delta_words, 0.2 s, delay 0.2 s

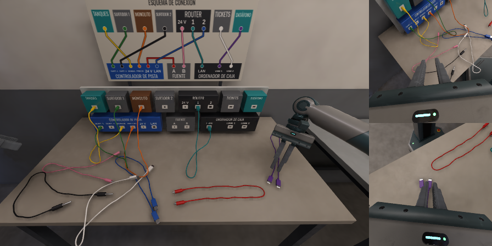R 377 518 404, -30 88 -36, -77 0 64, 13. L -550 344 359, 32 82 47, 82 0 -57, 30. Base. Head 0 36. Camera 589, 0 59 81, 100 0 0

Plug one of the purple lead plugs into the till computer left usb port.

R right 13 down 30 away 14 tipaway 10 tipright 8 L right 0 tipaway 0 B500500500
